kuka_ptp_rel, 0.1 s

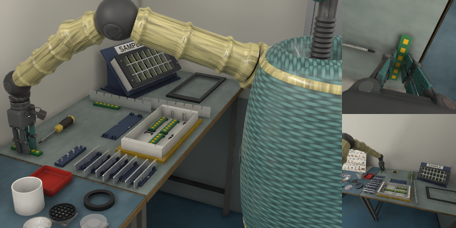R joints 114 -13 -24 68 34 -53 -8, 935 -246 23, 0 0 -100, 21 98 0, 23. Torso joints 594. Base. Camera 185 1008 790, 17 -89 -42, -98 -20 2

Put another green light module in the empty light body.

PTP_REL {A1 0.94, A2 -0.07, A3 0.02, A4 0.35, A5 -0.24, A6 -0.57, A7 0.06}
GRIP(14.8)
